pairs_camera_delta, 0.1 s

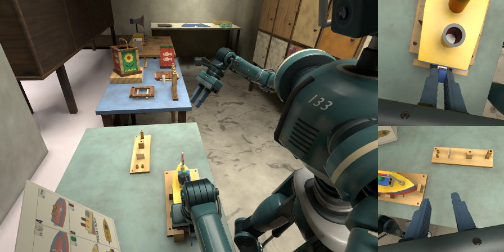R 25 -96 844, -56 81 20, -46 -49 74, 33. L 7 284 589, -6 67 74, 99 -5 12, 11. Base. Camera 1441, 2 -84 -54

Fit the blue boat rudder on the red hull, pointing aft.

R: position x=+0 y=+0 z=+0 | L: position x=+0 y=+1 z=+1 rotation rx=-0.1 ry=+0.0 rz=+0.0 grip=-11 | base forward=+0 left=+0 turn_left=+0.0
